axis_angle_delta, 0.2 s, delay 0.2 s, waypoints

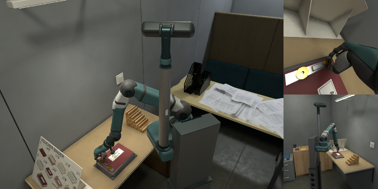R 209 503 65, -6 2 -100, 40 92 0, 3, tips 4 35 122, 22 61 125, 6 44 65. Base. Camera -771 536 1188, 79 -28 -54, -36 -93 -4

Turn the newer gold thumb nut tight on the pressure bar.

position: 0.0 0.0 0.2; rotation: -0.17 -0.57 0.80 10.6; gripper: 1.5; thumb: 0.9 -1.1 0.3; index: -0.5 0.9 0.1; middle: 0.0 -0.2 0.8
base: 0.0 0.0 0.0
